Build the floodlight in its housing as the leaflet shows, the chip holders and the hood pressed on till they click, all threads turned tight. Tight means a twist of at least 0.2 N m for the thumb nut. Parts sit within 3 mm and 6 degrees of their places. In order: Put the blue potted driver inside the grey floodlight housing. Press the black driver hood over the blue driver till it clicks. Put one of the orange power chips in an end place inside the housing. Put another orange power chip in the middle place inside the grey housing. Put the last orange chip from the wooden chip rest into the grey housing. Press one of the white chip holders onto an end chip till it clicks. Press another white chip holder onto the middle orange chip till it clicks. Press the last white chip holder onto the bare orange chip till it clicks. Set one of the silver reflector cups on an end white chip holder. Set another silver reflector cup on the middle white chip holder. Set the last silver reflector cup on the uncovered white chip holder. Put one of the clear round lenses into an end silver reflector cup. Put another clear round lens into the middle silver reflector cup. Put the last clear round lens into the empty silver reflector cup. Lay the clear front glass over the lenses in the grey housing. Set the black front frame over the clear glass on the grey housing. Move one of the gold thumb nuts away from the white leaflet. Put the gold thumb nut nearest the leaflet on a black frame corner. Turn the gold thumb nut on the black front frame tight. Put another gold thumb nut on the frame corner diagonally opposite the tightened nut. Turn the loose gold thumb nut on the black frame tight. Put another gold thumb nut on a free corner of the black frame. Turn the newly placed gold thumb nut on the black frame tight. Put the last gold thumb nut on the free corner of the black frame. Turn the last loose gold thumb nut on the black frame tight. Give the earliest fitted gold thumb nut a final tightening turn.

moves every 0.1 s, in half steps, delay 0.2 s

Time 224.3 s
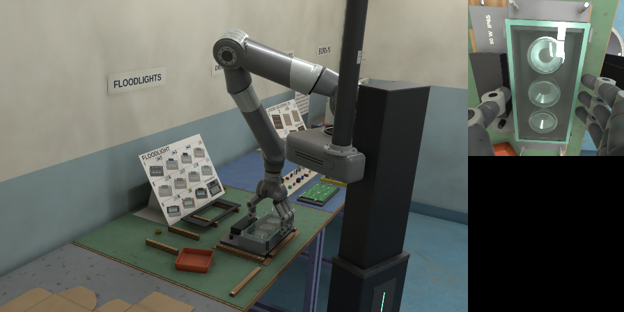C518 R542689637498600501586502449111t500430675i530564678m500564678r470564678e503532615

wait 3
R500496500
R500490500
R502484499
R501480502t500496500i500505500m500505500r500505500
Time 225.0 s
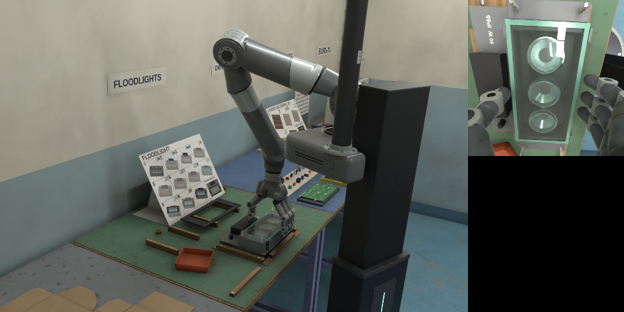C518 R542688637498600501586502449114t500430676i530567678m500567678r470567678e503531615

R491476510t500490500i500511500m500510500r500510500
R477472521i500510500
R457476537497500499500t500493500
R444482551
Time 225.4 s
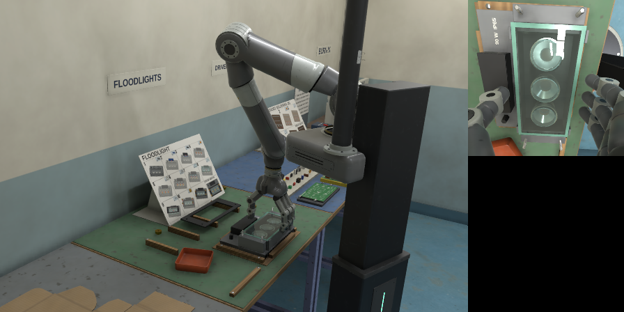C518 R541684637498600501586502449121t500427676i530571678m500571678r470571678e505526616

R437488561499502498500m500501500
R436492562e553470584
R445496553e546482574
R463498539e534492553
